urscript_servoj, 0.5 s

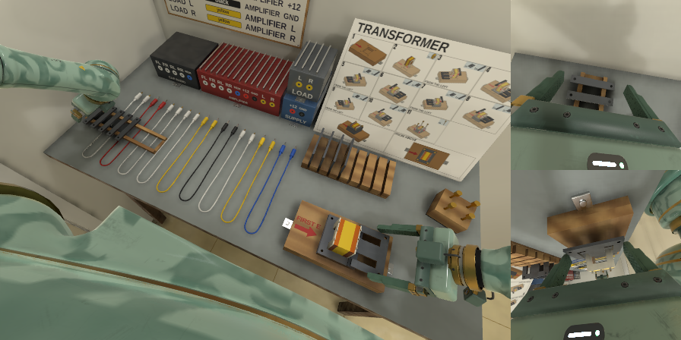R joints 63 67 -96 120 -90 36 111, 329 -161 68, 0 71 -71, -100 -1 0, 95. L joints 85 72 -123 75 63 -70 -37, 400 704 54, 4 71 -70, 100 -5 0, 110. Torso joints 337. Base. Head 25 60. Camera 127 29 576, 46 22 -86, 43 -90 0
servoj([1.0910, 1.1739, -1.6799, 2.0900, -1.5648, 0.6305, 1.9323]) # right
rq_move(34) # right
servoj([1.4892, 1.2518, -2.1507, 1.3107, 1.1009, -1.2195, -0.6545]) # left
rq_move(0) # left
set_torso([0.337])
set_base([0.000, 0.000, 0.0000])
set_head([0.4415, 1.0386])

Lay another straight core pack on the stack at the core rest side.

servoj([1.0898, 1.1725, -1.6789, 2.0876, -1.5617, 0.6300, 1.9287]) # right
rq_move(58) # right
servoj([1.4591, 1.2314, -2.1527, 1.2657, 1.0942, -1.1739, -0.6654]) # left
set_base([0.000, 0.000, 0.0001])
set_head([0.4439, 1.0371])
